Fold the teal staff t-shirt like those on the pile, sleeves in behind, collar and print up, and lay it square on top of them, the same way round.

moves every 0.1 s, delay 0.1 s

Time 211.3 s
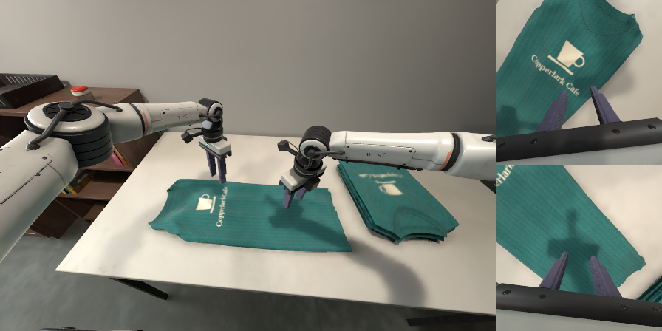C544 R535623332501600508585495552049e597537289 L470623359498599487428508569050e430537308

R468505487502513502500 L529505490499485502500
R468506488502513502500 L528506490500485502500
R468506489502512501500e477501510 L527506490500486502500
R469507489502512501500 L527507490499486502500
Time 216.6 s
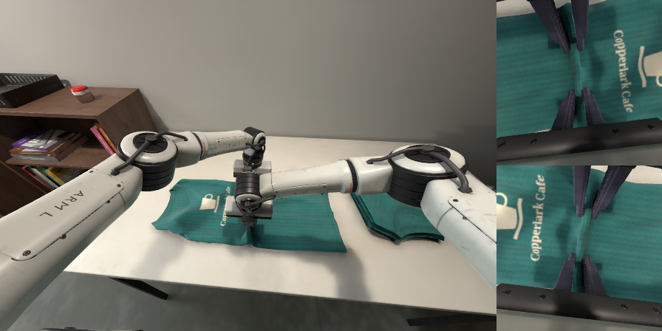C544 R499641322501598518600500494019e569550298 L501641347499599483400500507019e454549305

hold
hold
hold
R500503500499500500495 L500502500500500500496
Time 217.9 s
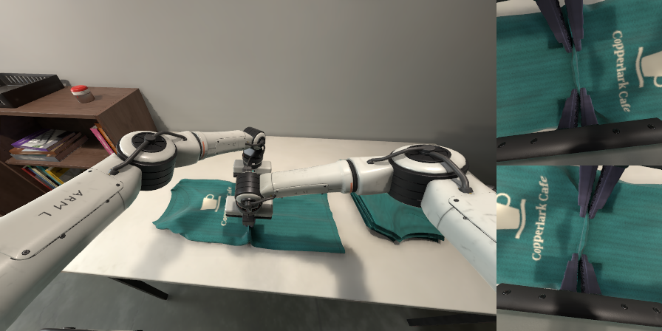C544 R499641322501598518600501494008e569550298 L501641347499599483400500507007e454549305

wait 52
R501498499 L500497499
R501492499 L500491499
R501487500 L500486500
R500484500 L499484500
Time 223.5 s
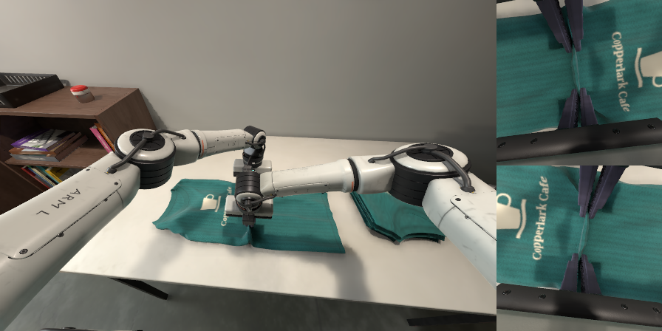C544 R499639321501598517600500494008e569549298 L501639346499599483400500507007e453548306

R500482500 L500482499e498485503
R500480500 L500480500
R500479499 L500479500
R500479499 L500479499499500500500
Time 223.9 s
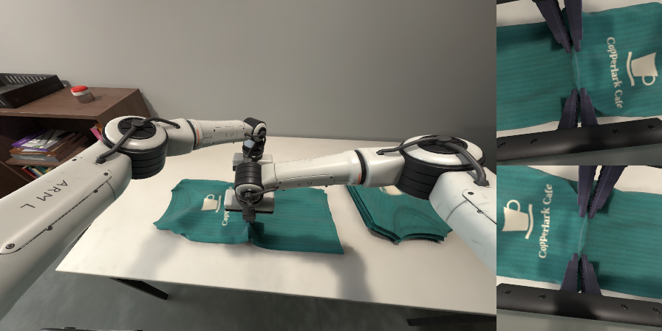C544 R499632321501598518600500494008e570545298 L501631346499599483400500507007e451542307

R500478500 L500478500
R500478500 L500478499
R500479499 L500479499
R499480499 L500480499
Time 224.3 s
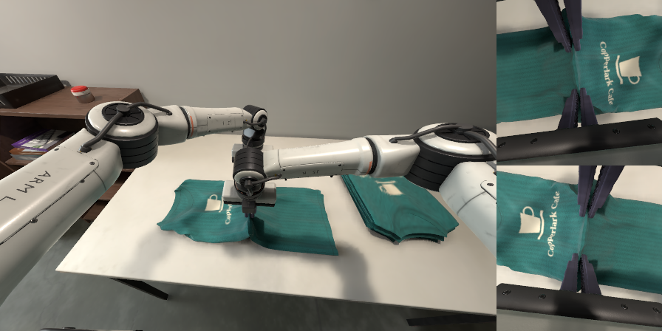C544 R499622321501598518600500494008e572540299 L501622346499598483400500507007e449537307

R500482500 L500481500
R500483500 L500483500
R501485500 L500486500
R500488500 L500488500
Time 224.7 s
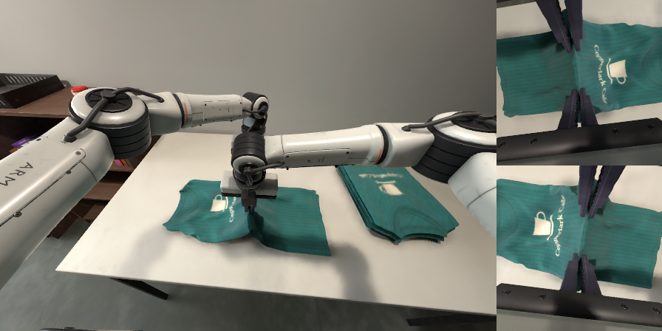C544 R499614321501598517600500494008e572536299 L501613346499598483400500507007e448532307

R499493500 L500493500
hold
hold
hold
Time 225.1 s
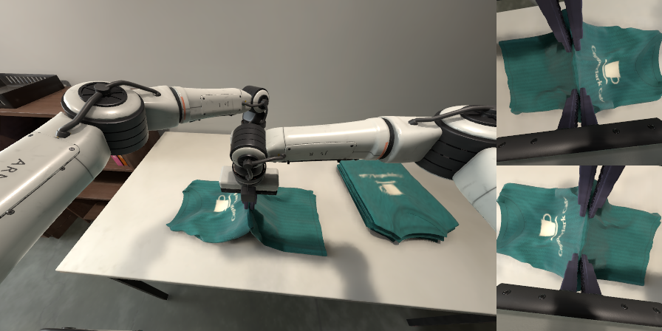C544 R499610321501598517600500494008e572534299 L501610346499598482400500507007e448530307

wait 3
R501494500 L500494499
R501489499 L500489499
R500485499 L500485499
R499484499 L500484499
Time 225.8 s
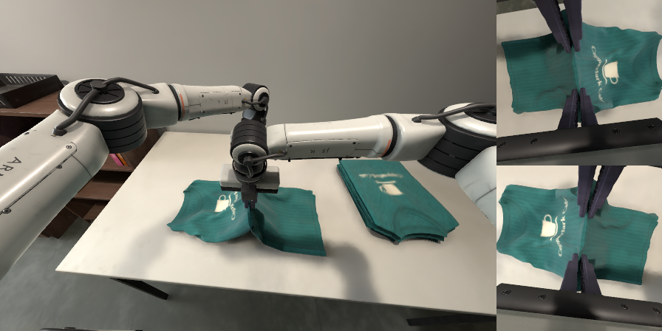C544 R499608320501598517600500494008e573533298 L501608346499598482400500507007e447529307

R500483498 L499483499
R501482497 L500482498500499500500
R500480498500499500500 L500480497
R500479497e500484498 L499479497
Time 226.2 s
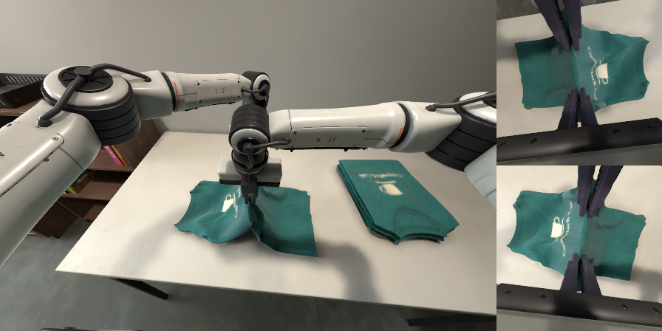C544 R499600320501598518600500494008e573529298 L501600345499598483400500506007e446525307

R500478497e499485498 L500478497
R500477497 L500477496500499501500
R501476496500499500500 L500476496
R502475495500498499500 L500476496499498500500
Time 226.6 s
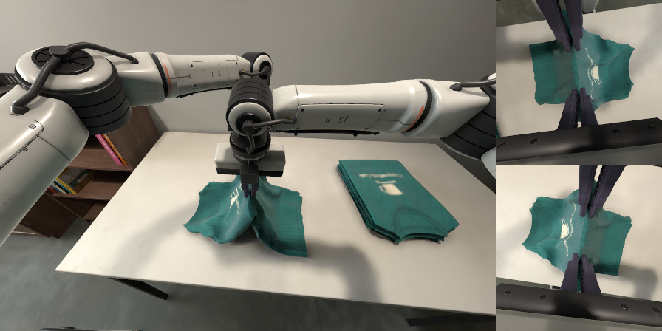C544 R499591318501598517600500495008e573523297 L501591344499599483400500505007e445519306

R501475495 L500475495
R501475494500498500500 L500474494500498500500
R502475493 L500475493
R502475493500499500500 L500475493500499500500
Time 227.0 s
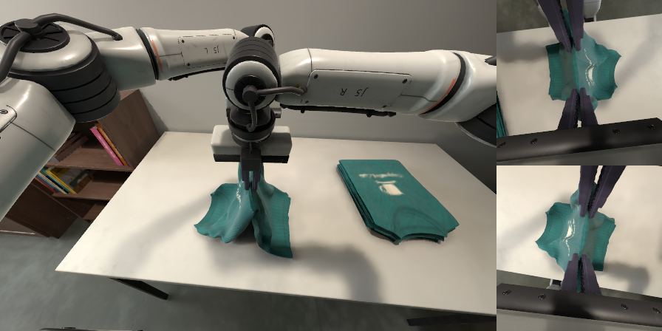C544 R500580316501598518600500498008e574518296 L501580341499598482400500503007e444514304

R502476494499498500500 L500475494500498500500
R501476494 L500476494
R502477494500498499500 L500477494499498500500
R502478494500497499500 L500478493499497500500
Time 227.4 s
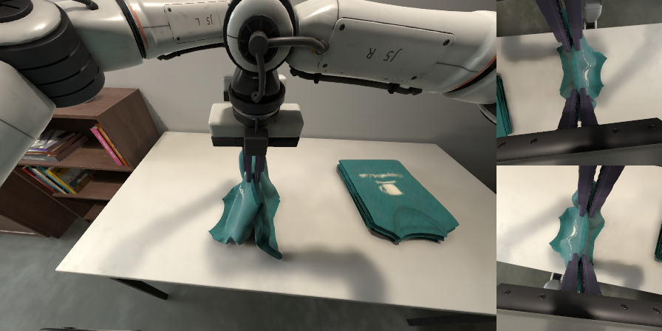C544 R501569313500599517600500500008e575512294 L501569339500599483400500500007e443508303

R501479494500497499500 L500480494500497499500
R501481494500498500500 L499481494500498499500
R502482494500498500500 L499482494500498500500
R502483495500498499500e502484493 L500483495500498500500
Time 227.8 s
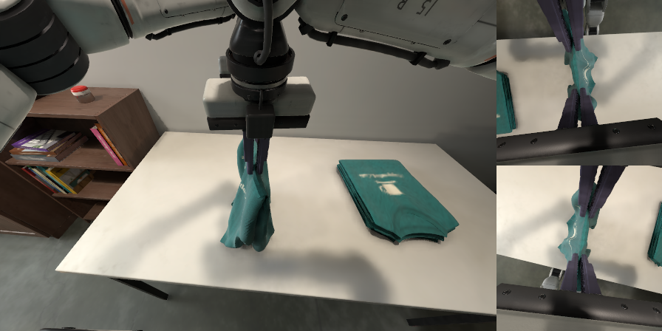C544 R501560311500598517600499504008e575508292 L501560336502598482400501496007e442504301

R502485495500498499500e501479490 L500485495500498500500
R501486495500498499500e502485492 L499486495500498500500
R501487496500498500500 L500487495500498499500
R501489496500498500500 L500489497500498499500
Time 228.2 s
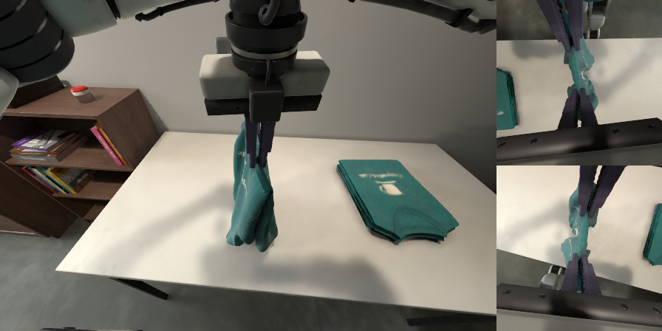C544 R502553308501598518600498507008e575501289 L501553334502598483400501493007e442501299

R501494498 L500494498
L500498499
hold
hold
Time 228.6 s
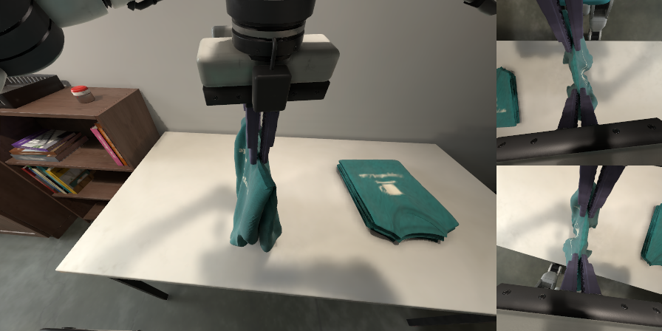C544 R503550307500598518600498509008e575500289 L501550333503598483400502491007e441499299

hold
hold
hold
hold
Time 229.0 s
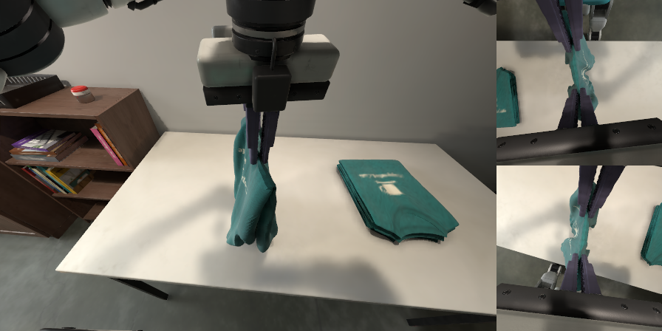C544 R503550307500598518600498509008e575500289 L501550333503598483400502492007e441499299

hold
hold
hold
hold
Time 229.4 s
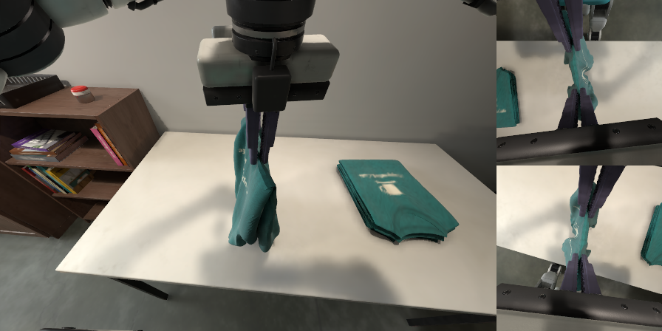C544 R503550307500598518600498509008e575500289 L501550333503598483400502492007e441499299

hold
hold
hold
hold
hold
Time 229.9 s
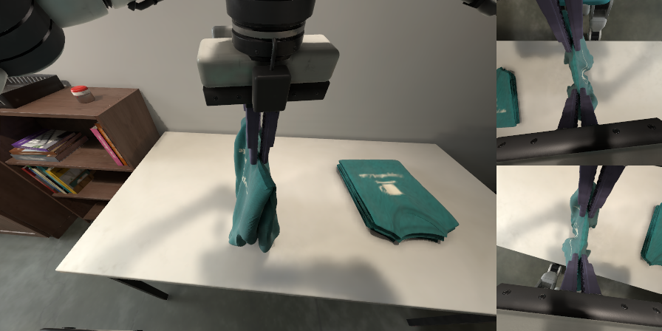C544 R503550307500598518600498509008e575500289 L501550333503598483400502492007e441499299

hold
hold
hold
R502499498500497500500 L498499498500497500500
R503498497500493499500 L497499496500493499500
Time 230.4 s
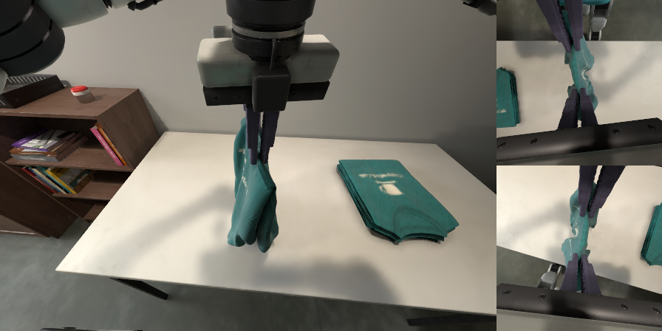C544 R503550307500598518600498509008e575500288 L501550332503598483400502491007e441499299

R504498496500492499500 L497498495500491499500
R504498496500491499500 L496498495500491499500e488493496
R505498496500490499500 L496498494501491499500
R505499495500489499500e507495495 L496498493501490499500
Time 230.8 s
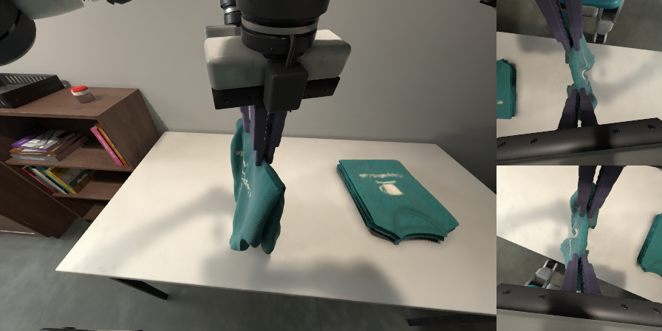C544 R505549306499598518597497522008e577500288 L499549330507598484403503478007e436497298

R505499495501489499500e510490491 L495498492500488499500
R505498495501488498500 L495498492500488499500
R505498495500487498500 L495498491500488498500
R506499495500487499500 L495499490500487498500
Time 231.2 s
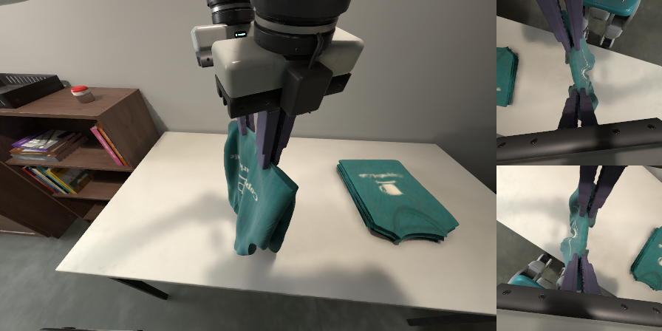C544 R507549303498598519592494539007e581498286 L497548327511598486408505461006e429495296

R506499495500487499500 L495499489500486499500
R505499495501486498500 L496499489501486499500
R505500495501485498500 L495500488501486499500
R505500495501486499500 L494500487501485499500
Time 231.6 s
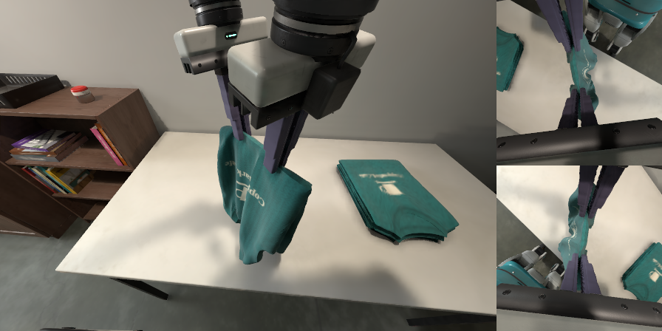C544 R509548301496598519581492558007e584500286 L495548322516598491418508443006e421493292

R506500495501486499500 L495499487501485498500
R506500495501485498500 L496499486501486498500
R505500495501485498500 L496500486501486499500
R504500496501485499500 L496500486501485499500
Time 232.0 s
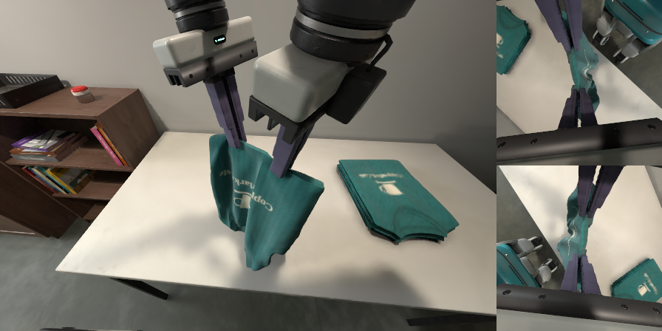C544 R512548299494598520566489574007e588502285 L493548316520598497434511426006e413490287

R504499496500486499500 L496500486500485499500
R504500496500486499500 L497500485500486499500
R503500496501486499500 L497500486500487500500
R502500496501487500500 L497500486500488500500
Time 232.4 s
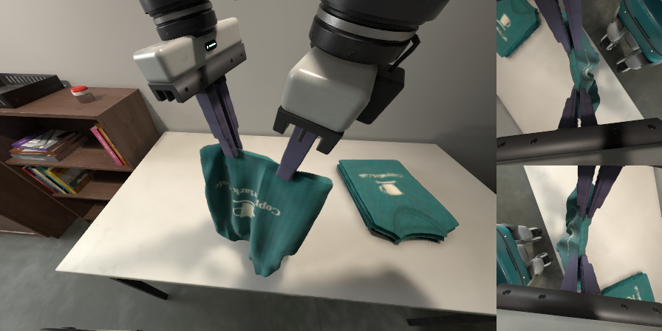C544 R513548297491598519548487587007e591505285 L492548310521598502452513413006e408487282

R502500496500488500500 L498500487500488500495
R502500496500488500500 L498500487500488500500
R502500497500489499500 L499500487500489500500
R501501497500490499500 L498500488500490500500
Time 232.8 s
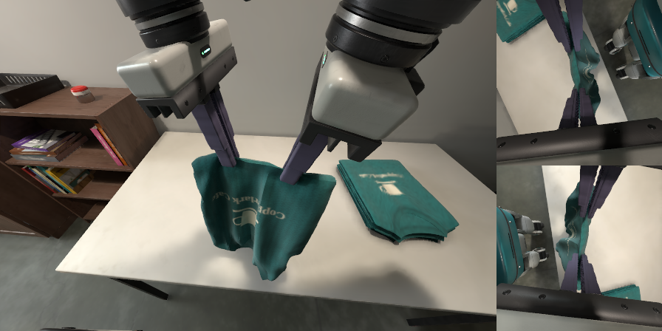C544 R514548296487598518531487594007e593508285 L491549304521598507469513406004e405483277

R501501497500490500500 L498500489500490500500
R501500498500491500500 L498500490500491500500e500491488
R501500498501492500500 L499500491500492500500
R500500498501493500500 L500500491501493500500
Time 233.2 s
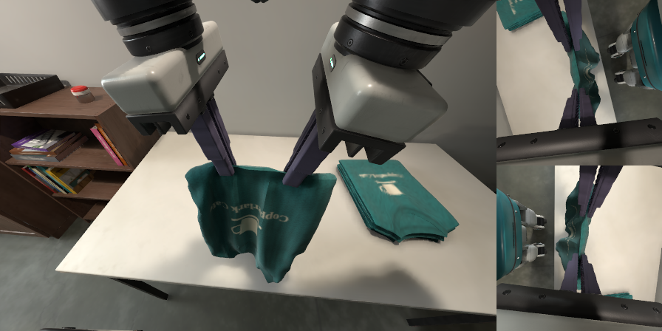C544 R515549295486598516517486598007e594510285 L490549299520598510483513402004e405480272

R500500499500496500500
L499500499500499500500
L500500500499499500500
L500500500
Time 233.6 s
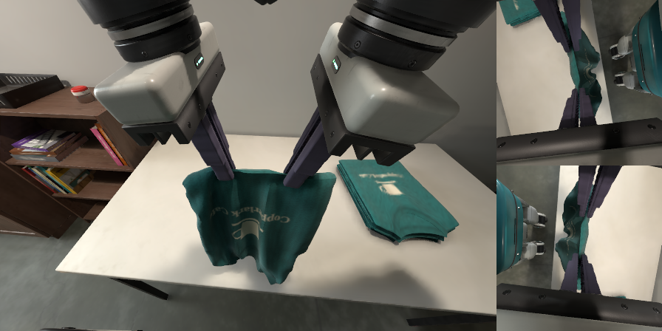C544 R515549294485598516512486598007e595511286 L490549297519598511488514402004e405478270

hold
hold
hold
R500499499
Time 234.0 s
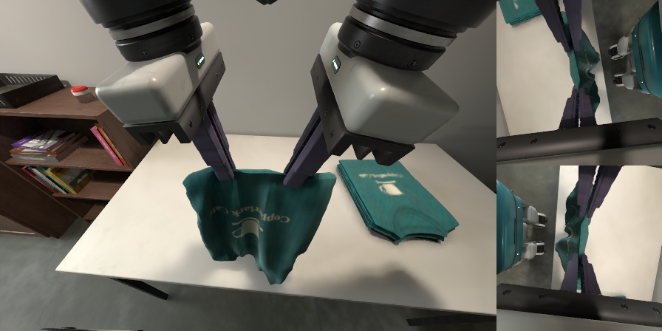C544 R515549294485598516512486598007e595511286 L490549297519598511488514402004e405478270

hold
hold
hold
hold
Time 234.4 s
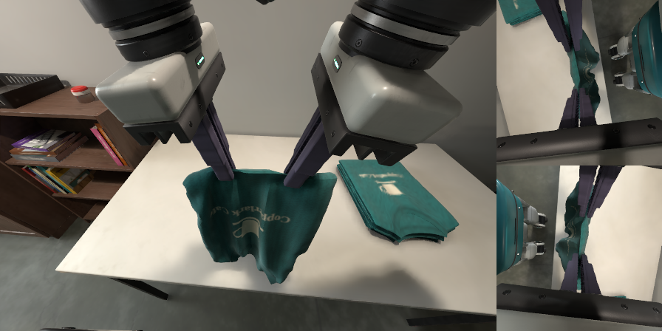C544 R515549294485598516512486598007e595510286 L490549297519598511488514402004e405478270

hold
hold
hold
hold
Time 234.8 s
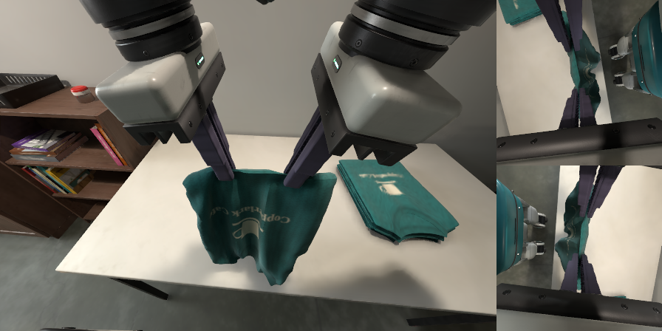C544 R515549294485598516512486598007e595510286 L490549297519598511488514402004e405478270

hold
hold
hold
hold
hold
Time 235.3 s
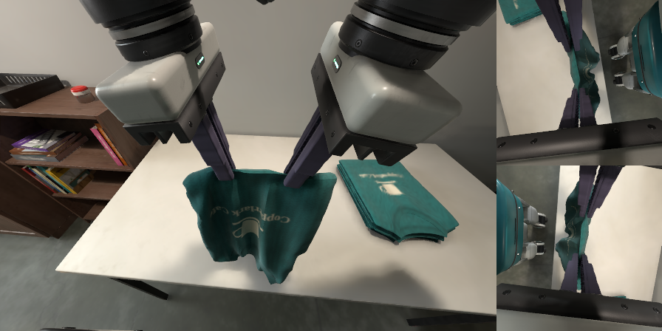C544 R515549294485598516512486598007e595510285 L490549297519598511488514402004e405478270

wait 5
B500500496
B500500490
B500500483
B500500476
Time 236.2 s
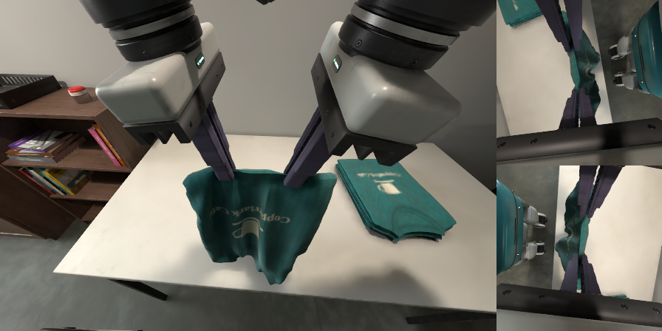C544 R515549294485598516512486598007e595510285 L490549297519598511488514402004e405478270

R501500500 B500500470
B500500464
B500500458
L501500500 B500500452
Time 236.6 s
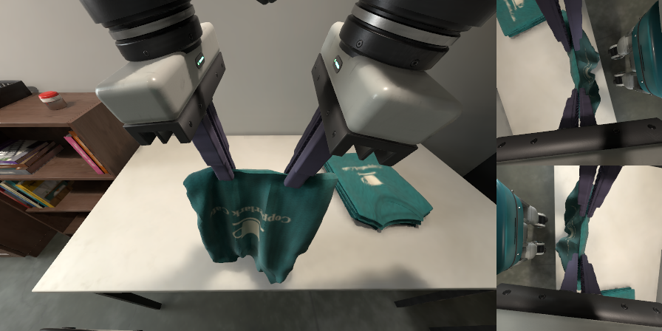C544 R515549294485598516512486598007e595511285 L490549297519598511488514402004e405478270

B500500447
B500500442
B500500438
B500500434
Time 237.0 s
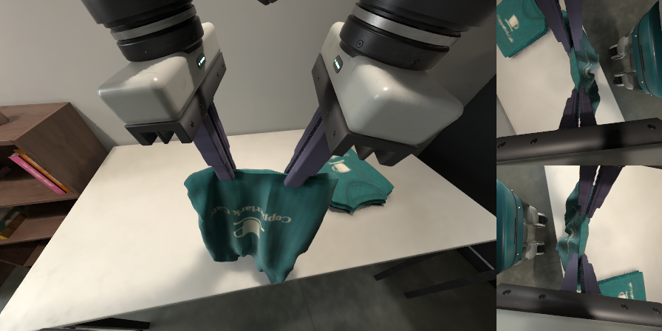C544 R515549294485598516512486598007e595511285 L490549297519598511488513402004e405478270

L500499500500501500500 B500500430
B500500426
R501500500 B500500423
B500500421
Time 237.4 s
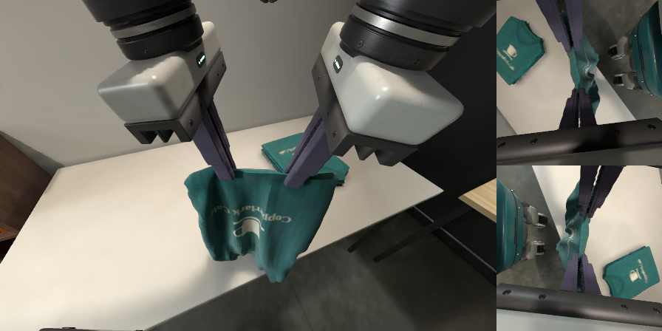C544 R515549294485598516512486598007e595511285 L490549297519598511488513402004e405478270

B500500419
B500500418
B500500417
B500500417
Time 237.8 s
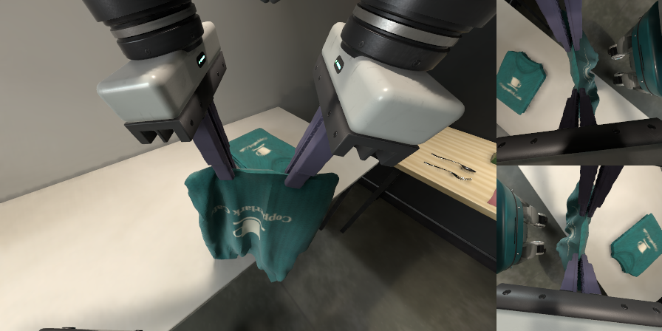C544 R515549294485598516512486598007e595511285 L490549297519598511488513402004e405478270

B500500417
B500500417
B500500418
B500500421
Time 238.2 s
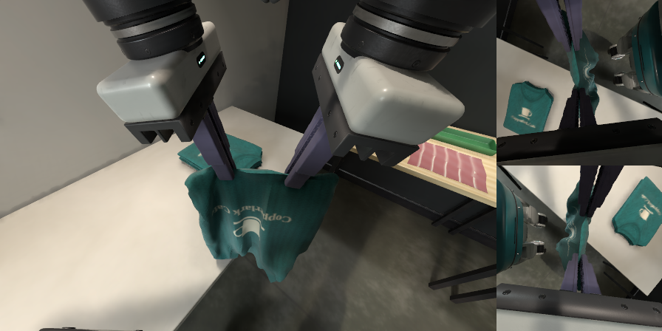C544 R515549294485598516512486598007e595511285 L490549297519598511488513402004e405478270

B500500423
L500500500 B500500426
B500500429
B500500432
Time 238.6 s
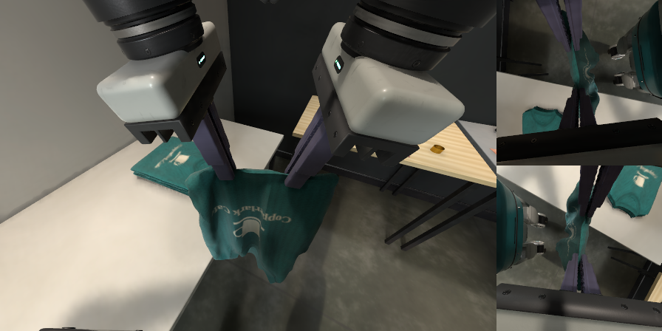C544 R515549294485598516512486598007e595511285 L490549297519598511488513402004e405478270

B500500436
B500500441
B500500446
B500500451
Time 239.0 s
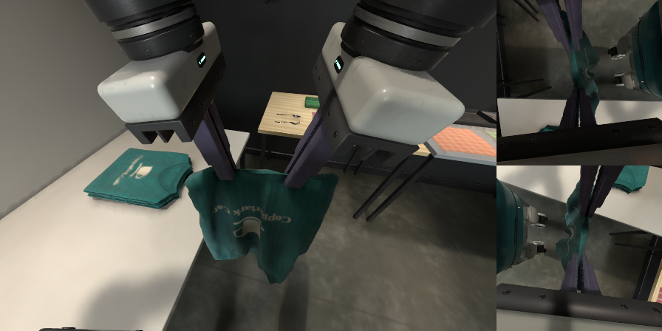C544 R515549294484598516512486598007e595511285 L490549297519598511488513402004e405478270

B500500457
B500500462
R499500500 B500500468
L499500500 B500500475
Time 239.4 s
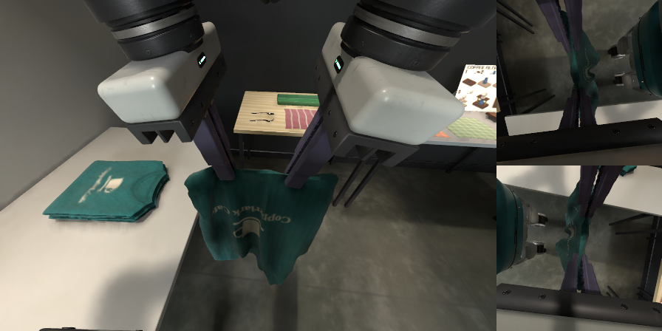C544 R515549294485598516512486598007e595511285 L490549297519598511488513402004e405478270

B500500481
B500500487
R499499500
B503500499
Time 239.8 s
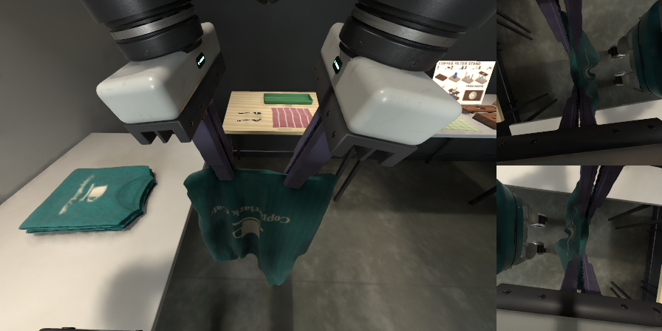C544 R515549294485598516512486598007e595511285 L490549297519598511488513402004e405478270

B510500500
B520500500
R501501502 L500500502500500500500 B529500500
B538500500
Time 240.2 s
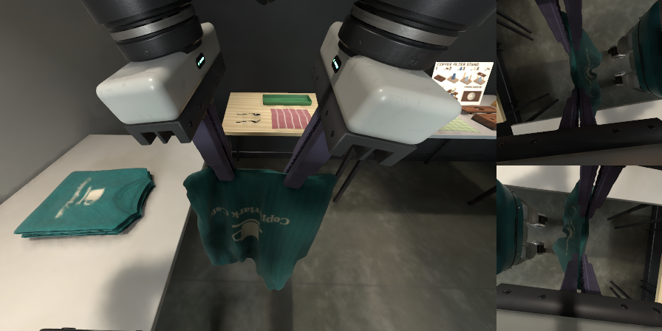C544 R515548294485597516512486598007e595511286 L490549298519598511488514402004e405478271

B546500500
B552500500
B557500500
B562500501
